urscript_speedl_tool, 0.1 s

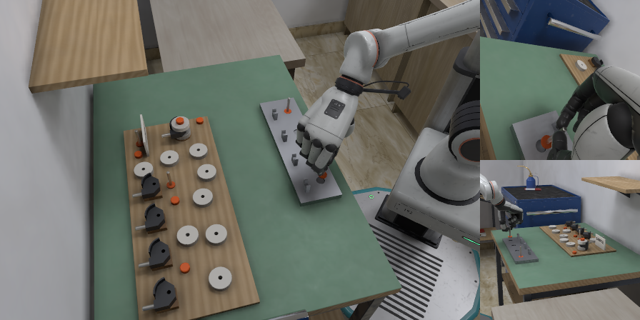R 202 755 610, -6 100 -8, -59 -10 -80, 0, tips 24 53 154, 26 79 157, 9 62 100, -14 58 89, -30 56 81. Base. Camera 827, -1 77 64, 100 1 0

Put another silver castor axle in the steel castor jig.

speedl(in_tool([0.000, 0.006, 0.002, 0.00, 0.00, 0.00]), a=5)
rq_move(255)
set_thumb([0.000, 0.000, 0.000])
set_index([0.000, 0.000, 0.000])
set_middle([0.000, 0.000, 0.000])
set_ring([0.000, 0.000, 0.000])
set_little([0.000, 0.000, 0.000])
set_base([0.000, 0.000, 0.00])
